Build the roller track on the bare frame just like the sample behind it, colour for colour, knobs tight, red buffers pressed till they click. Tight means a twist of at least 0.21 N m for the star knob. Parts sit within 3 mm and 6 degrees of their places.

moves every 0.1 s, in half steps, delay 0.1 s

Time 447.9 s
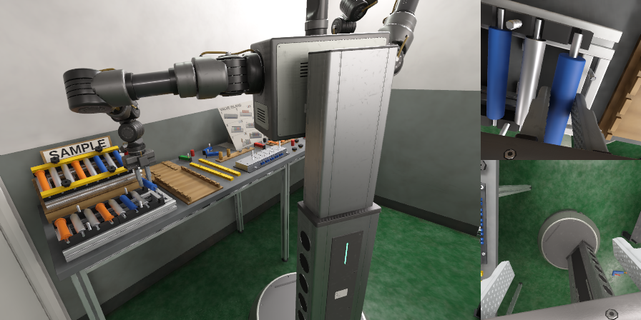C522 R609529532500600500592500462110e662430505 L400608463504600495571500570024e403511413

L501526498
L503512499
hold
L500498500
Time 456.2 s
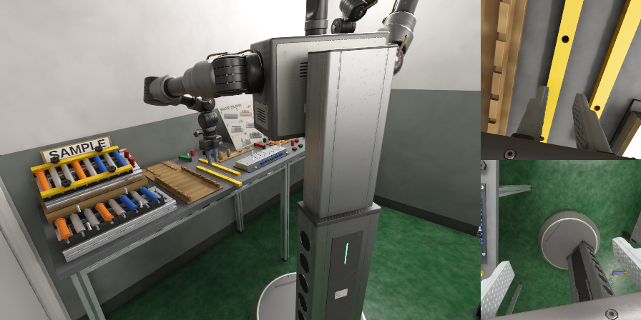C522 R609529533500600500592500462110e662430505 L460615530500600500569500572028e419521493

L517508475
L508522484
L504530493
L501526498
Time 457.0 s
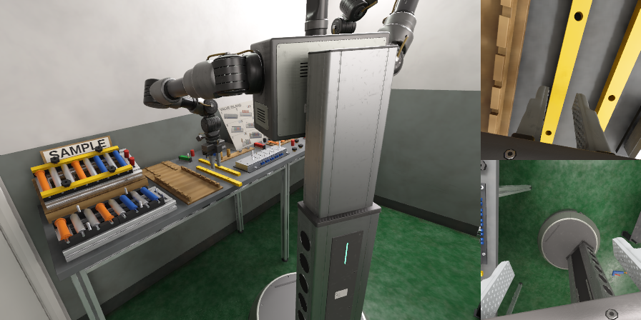C522 R609529533500600500592500462110e662430505 L463619524500600500569500572028e419523492

hold
L500514500
L500530500
L500542500
L500542500
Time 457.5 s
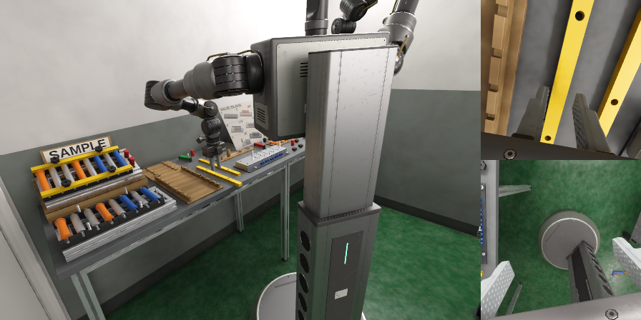C522 R609529533500600500592500462110e662430505 L463623525500600500569500572028e420525492

L500536500
L500526500
L499514502
hold
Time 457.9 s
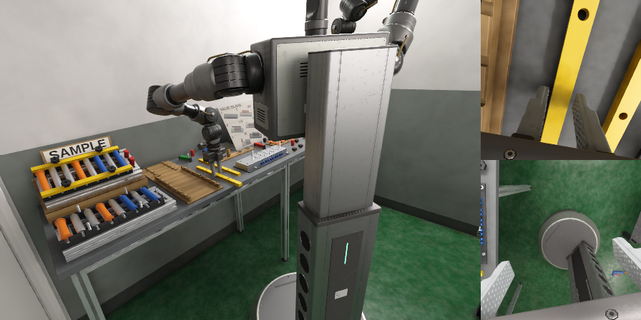C522 R609529533500600500592500462110e662430505 L463629525500600500569500572028e421530492

hold
L500498500500500500472
hold
hold
hold
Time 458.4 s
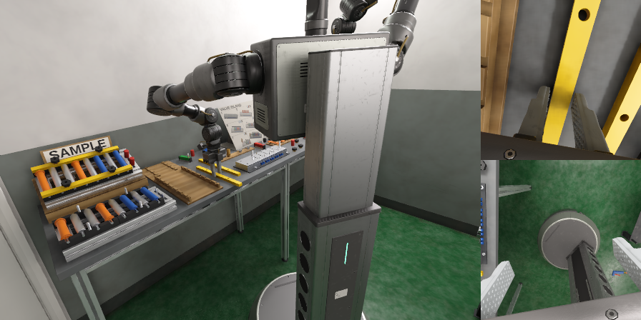C522 R609529533500600500592500462110e662430505 L463630525500600500569500572020e421530492

hold
hold
L499480497
L496454495500498500500
L486418488500494500500
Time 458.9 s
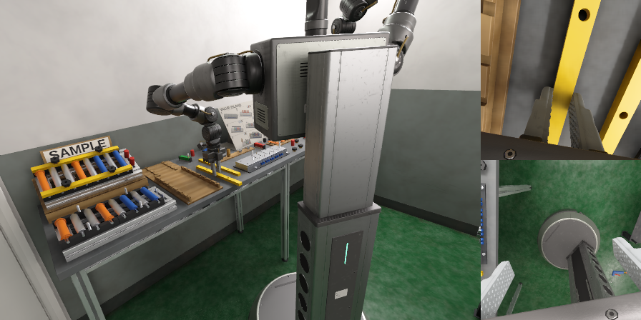C522 R609529533500600500592500462110e662430505 L463627524500600500569500572019e421530492

L472396476500486500500e464426468
L449394458500476500500e454410447
L430410440498468499500e446418420
L414434424498460499500
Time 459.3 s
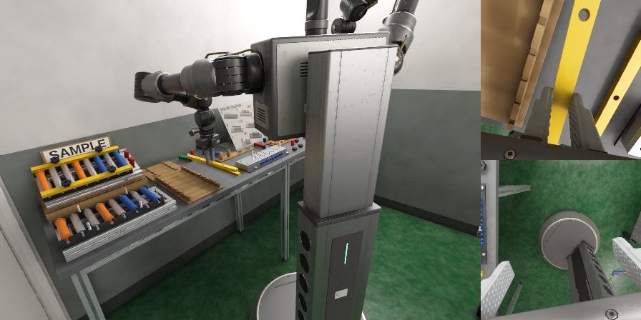C522 R609529533500600500592500462110e662430505 L456608519500600501560500580019e414516486

L404456418498456499500
L397474413500454500500
L397488413499454502500
L399496414499452502500
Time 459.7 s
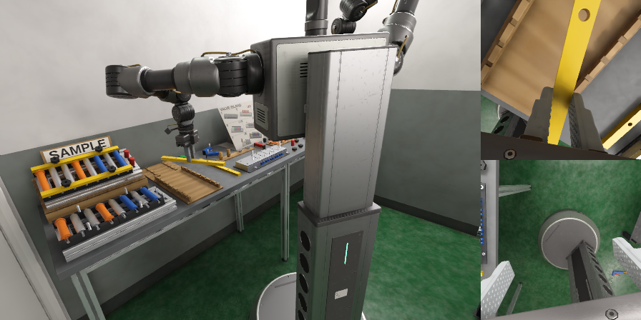C522 R609529533500600500592500462110e662430505 L436600502501600501533499594019e403509461

L399498414499452502500
L397500413500452500500
L397500413500452500500
L395500412500452500500
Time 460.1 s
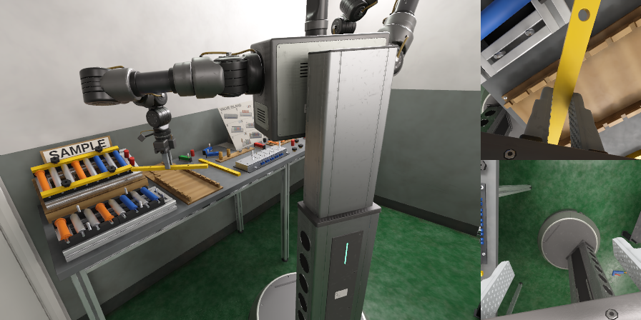C522 R609529533500600500592500462110e662430505 L416600485500600500500500600019e400510433

L397500413499452502500
L397500413499452502500
L399498414499454502500
L400498415499454502500
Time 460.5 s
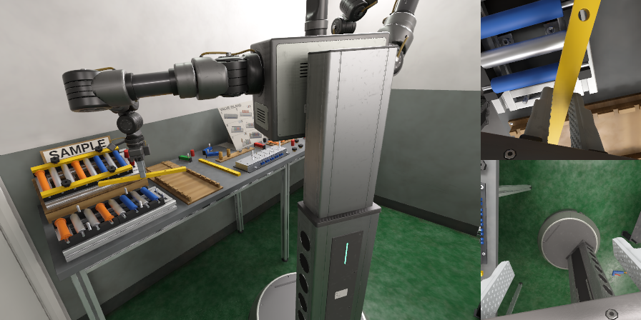C522 R609529533500600500592500462110e662430505 L395600467500600500467500594019e403511413

L404500418500456500500
L413500429500460500500
L428500439499466502500
L444500455499474502500
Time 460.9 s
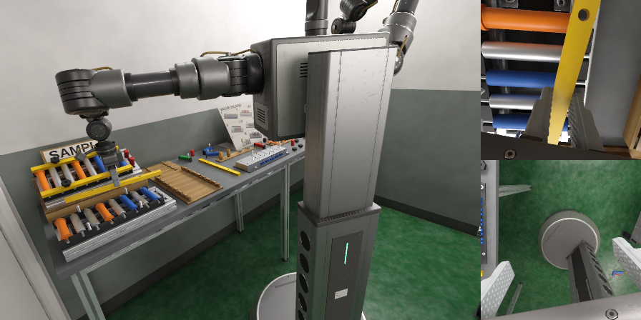C522 R609529533500600500592500462110e662430505 L377600451501600500441500581019e406511403

L456502465499480502500
L470508477499486502500
L483514486499492502500
L492516494
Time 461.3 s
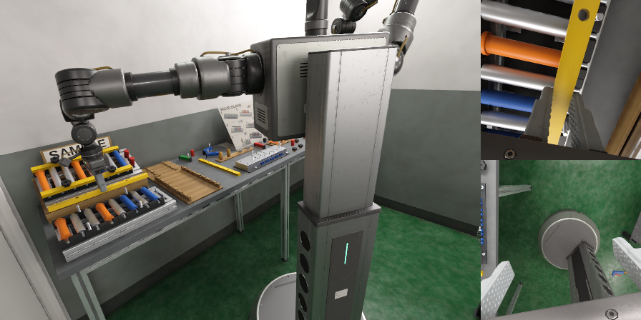C522 R609529533500600500592500462110e662430505 L368601444500600500431500572019e406511403

L498512499
L502506501
hold
hold
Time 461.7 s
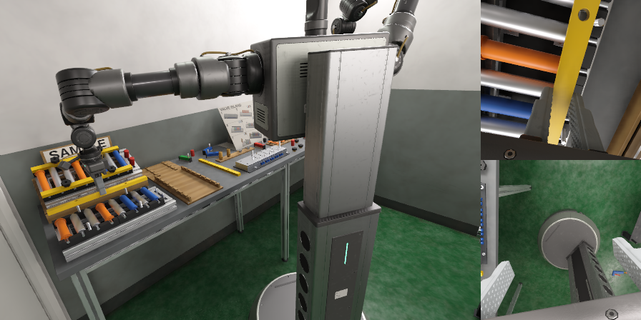C522 R609529533500600500592500462110e662430505 L368603444500600500430500572019e406511403

hold
L497500505
L492502509
L488506514
L487508513
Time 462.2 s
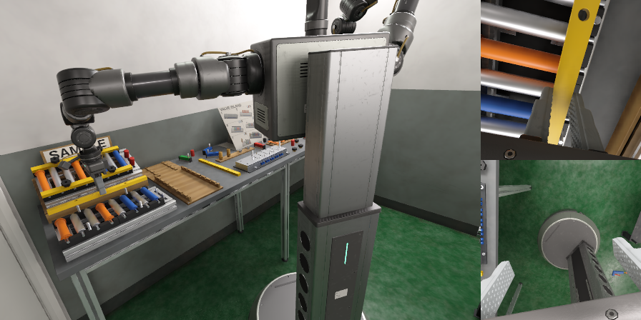C522 R609529533500600500592500462110e662430505 L367604445500600500430500572019e406511405

L488508514
L489508512
L492508509
L494510505
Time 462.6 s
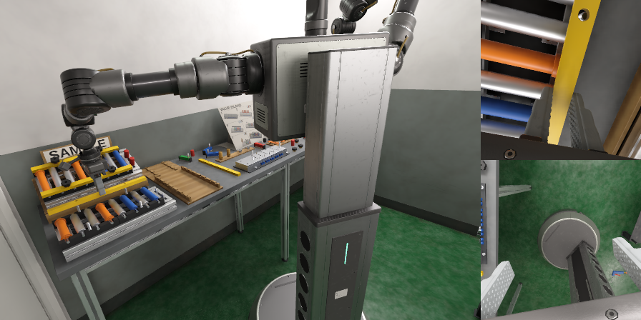C522 R609529533500600500592500462110e662430505 L364606448500600500430500572019e404511409

L498512503
L499516502
L500520500
L499524502
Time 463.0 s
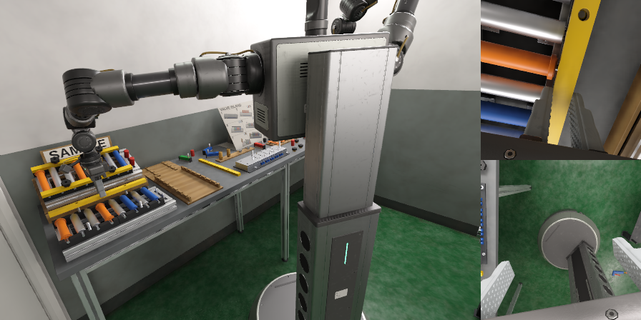C522 R609529533500600500592500462110e662430505 L364609448500600500430500572019e404512411

L499524502
L500524500
L500514500
hold
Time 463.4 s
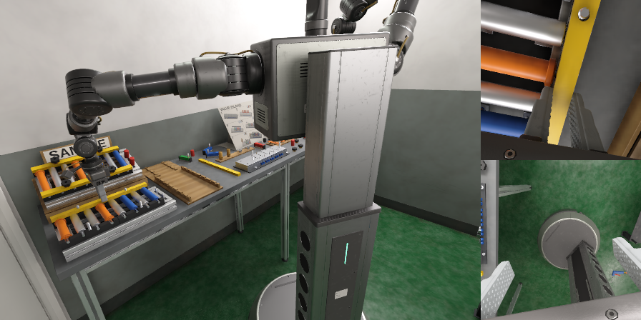C522 R609529533500600500592500462110e662430505 L364614448500600500430500572019e403512413

hold
L500502500500500500510
hold
hold
hold
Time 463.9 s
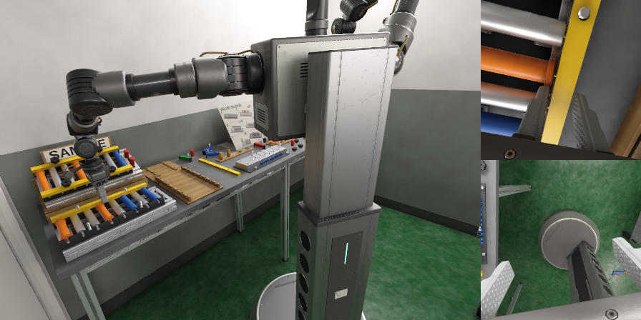C522 R609529533500600500592500462110e662430505 L364614449500600500430500572029e403512414

L502488501
L505470503
L519450518502508501500
L541440543500518500500
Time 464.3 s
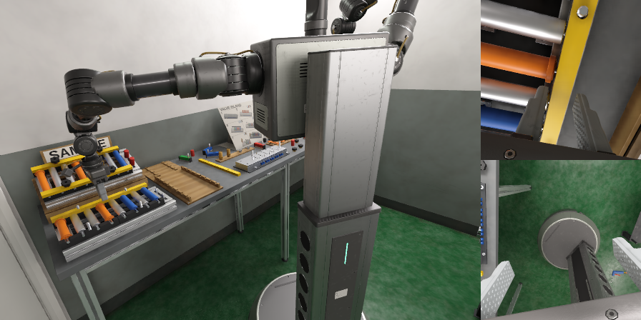C522 R609529533500600500592500462110e662430505 L364610449500600500430500572029e403512413

L563448567500530500500
L580472586500536500500
L588492594500540500500
L590500595498540499500
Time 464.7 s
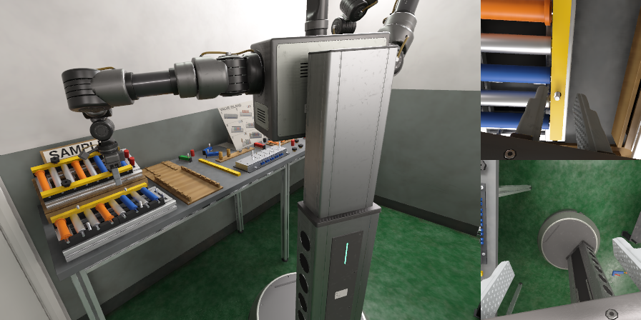C522 R609529533500600500592500462110e662430505 L377602463499600500447499585029e403511412

L590500595499542497500
L593500595501542498500
L591498593501540498500e488500581
L591498593500540500500e493498592
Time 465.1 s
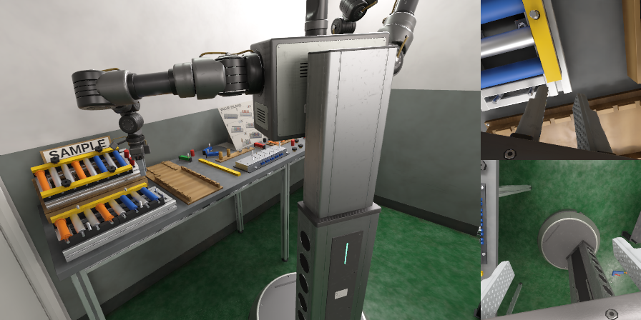C522 R609529533500600500592500462110e662430505 L395602482500600500474500596029e401512424

L590498595500540500500e497496600
L592502596500542500500
L590500595501540498500
L593500595501540498500e517498613
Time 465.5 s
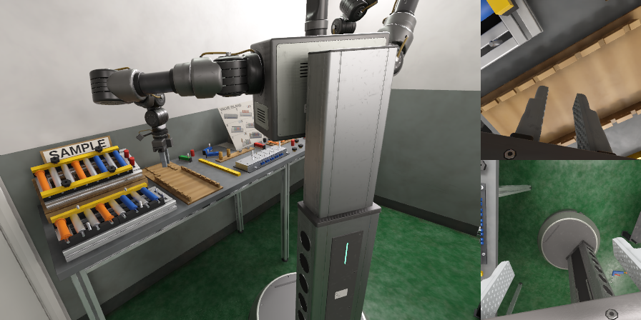C522 R609529533500600500592500462110e662430505 L414602501499600500502500600029e400511444

L591500593501540498500e524488621
L590498595500540500500
L588498594500540500500
L592500596500542500500
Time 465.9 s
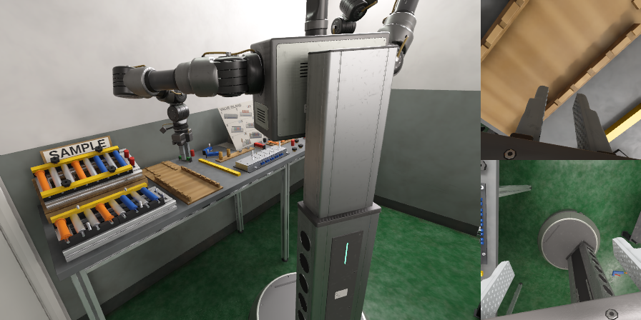C522 R609529533500600500592500462110e662430505 L432602520500600500529500596029e405510468

L590500592500540500500e559484613
L587500588501538498500e563476606
L574502579500534500500
L567508569500530500500
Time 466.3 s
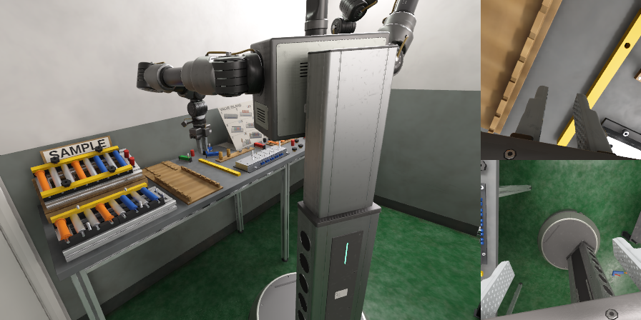C522 R609529533500600500592500462110e662430505 L449602539500600500554500584029e417508491

L554516556500526500500
L543522544503520499500
L530536530503514499500
L516548518
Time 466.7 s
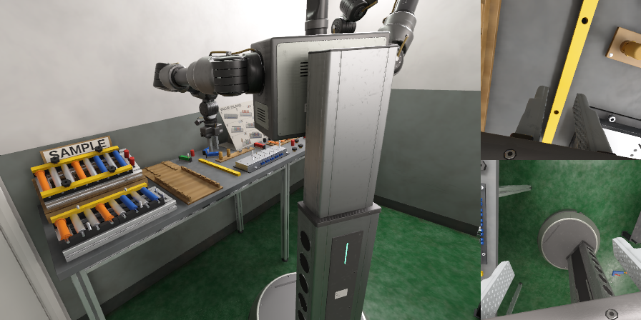C522 R609529533500600500592500462110e662430505 L460606550500600500568500574029e428509504

L509556508500504500500
L501554503
L500544500
L498526499
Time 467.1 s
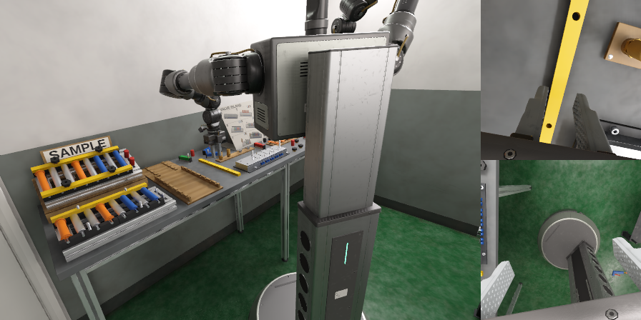C522 R609529533500600500592500462110e662430505 L461616552500600500570500572029e432516507

L500512500
hold
hold
hold
L500514500
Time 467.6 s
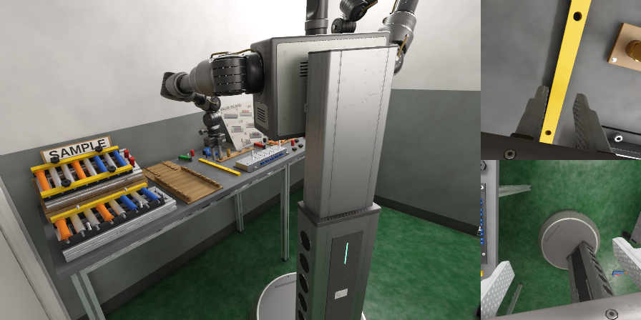C522 R609529533500600500592500462110e662430505 L461619552500600500570500572029e433519507

L500528500
L499542497
L498542499
L501538498
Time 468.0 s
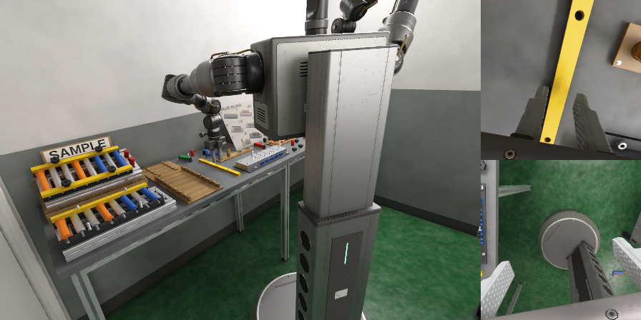C522 R609529533500600500592500462110e662430505 L461623552500600500570500572029e434522508

L500526500
L500514500
hold
hold
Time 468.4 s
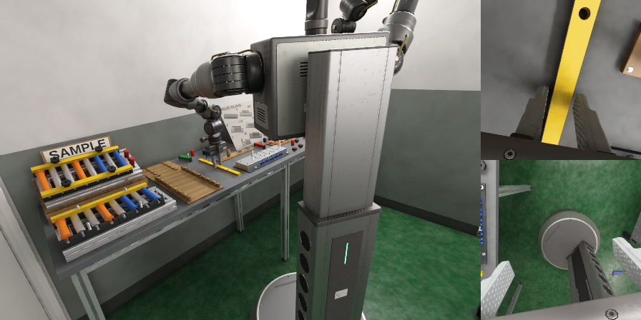C522 R609529533500600500592500462110e662430505 L461630551500600500570500572029e435526508

L500500500500500500471
hold
hold
hold
hold
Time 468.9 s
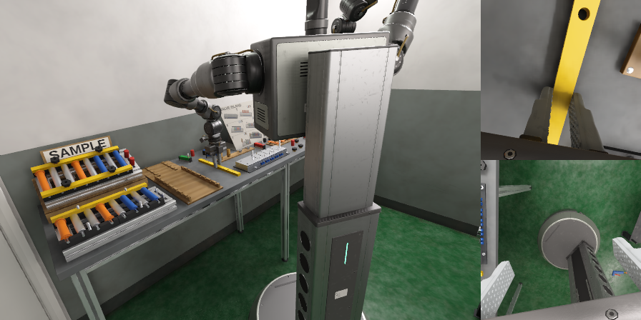C522 R609529533500600500592500462110e662430505 L461630551500600500570500572019e435526508

hold
L501478498500498500500
L499454494
L491418484500494500500
L484398467500490500500
L471394444500482500500
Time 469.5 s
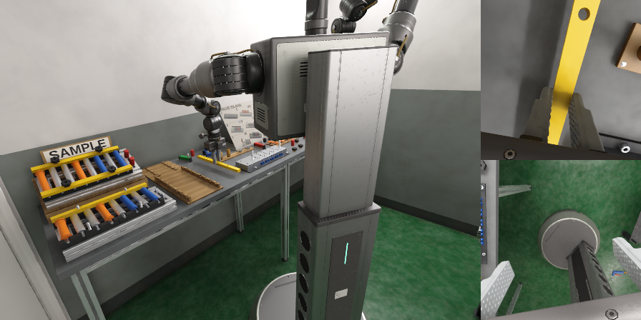C522 R609529533500600500592500462110e662430505 L461621550500600500568500573019e432521506

L459410419498474499500
L449434397498466499500
Re500502500 L443454389498464499500e431456402
Re501502498 L442474383498462499500e437464397
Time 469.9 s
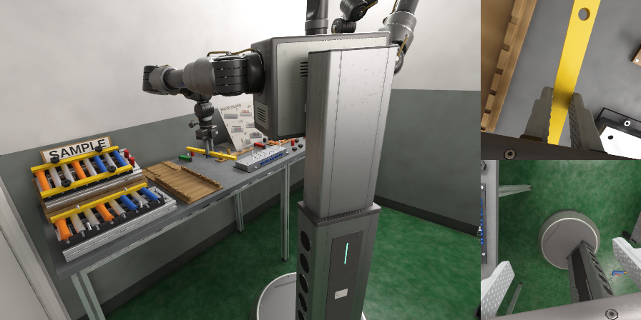C522 R609529533500600500592500462110e662430505 L453603536500600501555499583019e418510492

L441486380498460499500e441482385
L441496377497460501500e443504374
L441500377497460501500e452508368
L439502379500460500500e465510363
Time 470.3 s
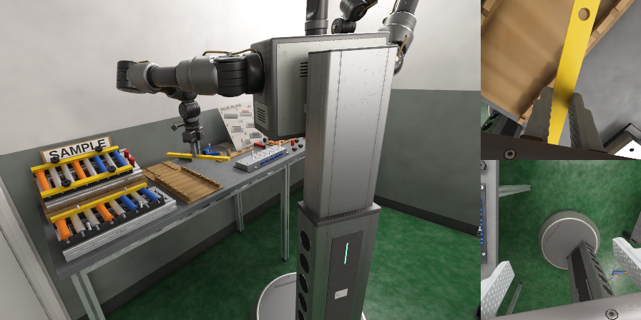C522 R609529533500600500592500462110e662430505 L442599512500600500531500595019e406506469

L439500379500460500500e471508350
L439498379500460500500e486510346
L442500379498462499500
L441500380498462499500
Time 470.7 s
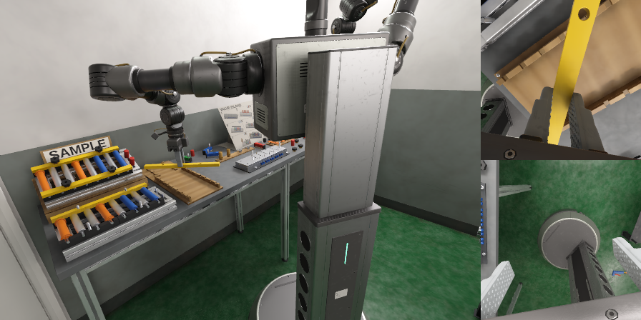C522 R609529533500600500592500462110e662430505 L429600488500600501503499600019e400508440

L439500379499460502500
L440500382499460502500
L441500380499460502500e543498362
Re499500502 L443500381500462500500e549468381
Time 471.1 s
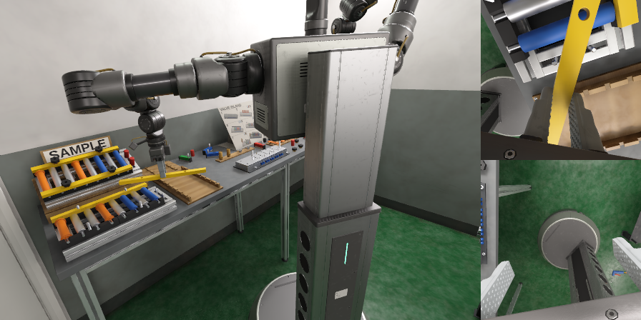C522 R609529533500600500592500462110e662430505 L417600463500600500476500597019e405512408

L441500380499462502500e552444395
L441498385499462502500e552450409
L443498391499464502500e551468421
L450498403500468500500e547484435
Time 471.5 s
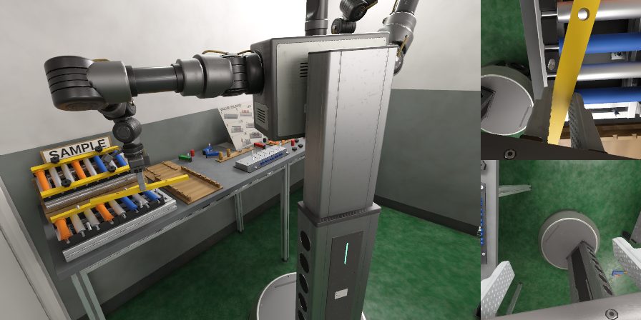C522 R609529533500600500592500462110e662430505 L406600439500600500451500587019e415504386

L456500415500472500500
L467500434500478500500
L476502450500482500500
L485508468499488502500
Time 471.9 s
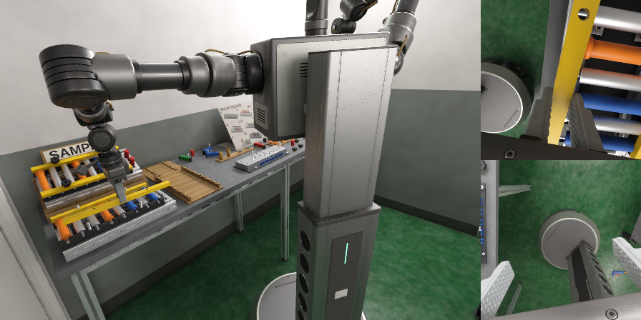C522 R609529532500600500592500462110e662431505 L397600422501600500434500576019e423502375

L491516482
L496518492500498500500
L498512499
L500506500
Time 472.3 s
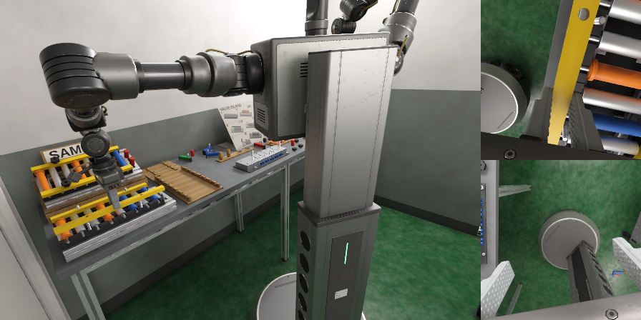C522 R609529533500600500592500462110e662431505 L394602417500600500430500572019e424502374

hold
hold
hold
L497500505
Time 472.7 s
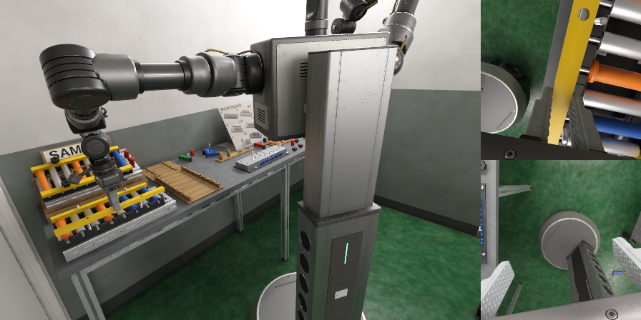C522 R609529533500600500592500462110e662431505 L394603417500600500430500572019e424502374

L490502510
L488506514
L487508515
L487508515
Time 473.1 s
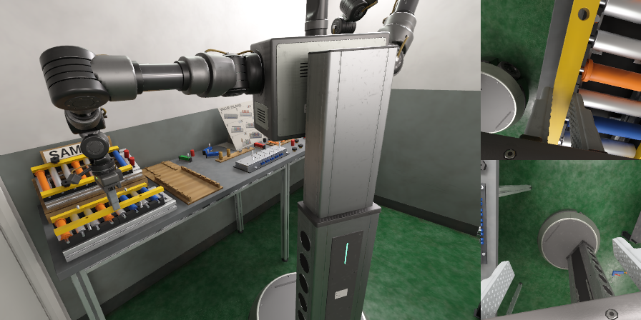C522 R609529533500600500592500462110e662431505 L393604419500600500430500572019e422503376

L487508513
L492508509
L496510507
L499512502499500502500
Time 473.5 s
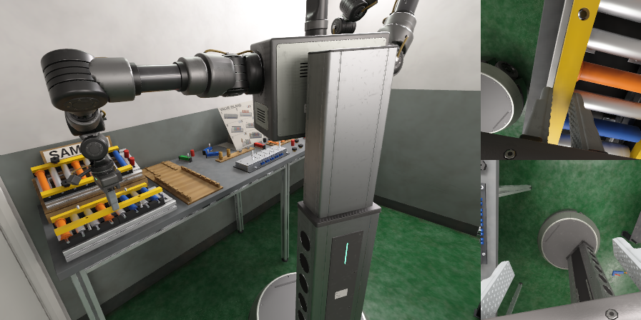C522 R609529533500600500592500462110e662431505 L390606421500600500430500572019e420504379

L500516500
L501520498
L501524498e496516507
L501526498
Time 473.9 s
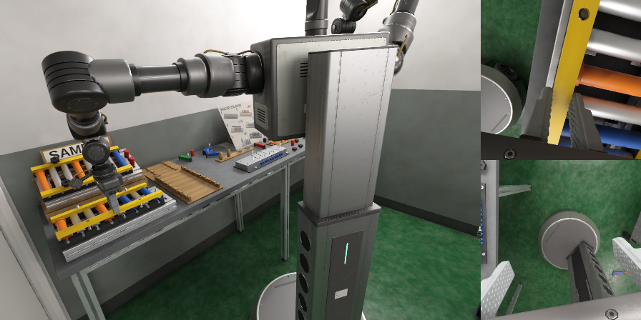C522 R609529533500600500592500462110e662431505 L390610421500600500430500572019e419505380

L501524498
L501514498
hold
hold
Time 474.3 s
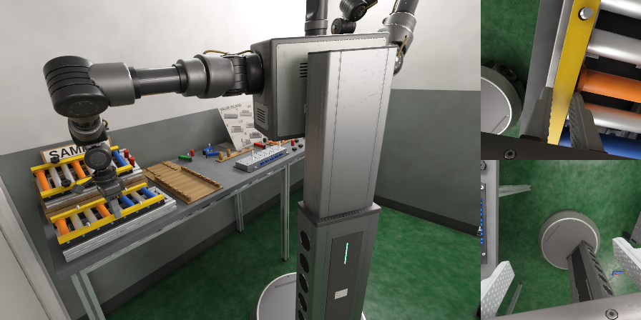C522 R609529533500600500592500462110e662431505 L390614421499600500430500572019e418507381

L503502499498500499510
hold
hold
hold
L499496502
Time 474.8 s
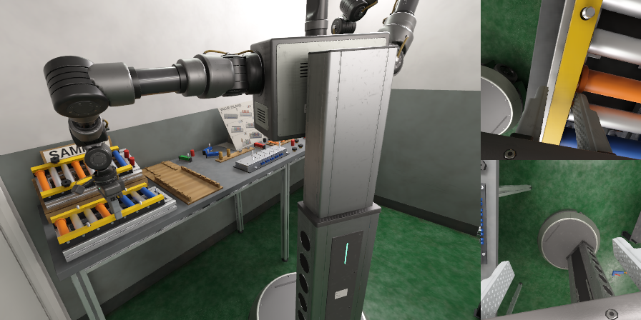C522 R609529533500600500592500462110e662431505 L390614421500600499430500572029e418507381

L502478504
L508458510500500500510
L531444533
L556442560
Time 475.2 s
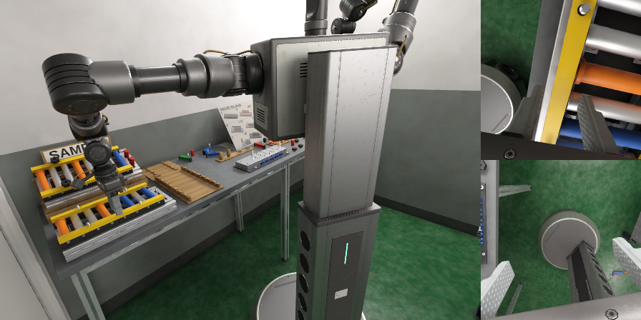C522 R609529533500600500592500462110e662431505 L391609423500600499430500572039e418506380

L577460586500498500500e483502522
L586484597e468514544
L590500602e456520569
L592502603
